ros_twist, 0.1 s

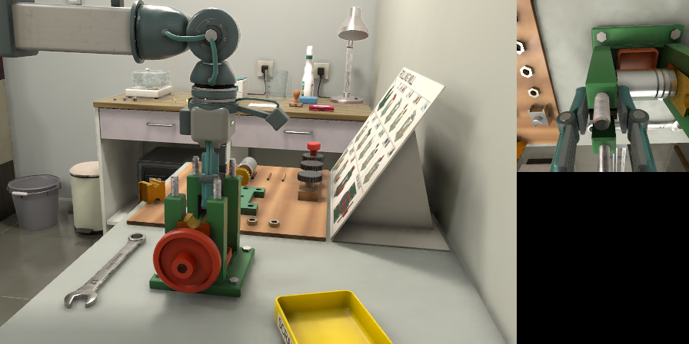R 777 97 101, 0 0 -100, 0 -100 0, 29. Base. Camera 931 -569 336, -13 95 -28, 99 14 3

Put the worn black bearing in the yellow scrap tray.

twist: {linear: {x: 0.001, y: 0.001, z: 0.120}, angular: {x: 0.00, y: 0.00, z: 0.00}}
gripper: {position: 0.000}
cmd_vel: {linear: {x: 0.000, y: 0.000}, angular: {z: 0.00}}
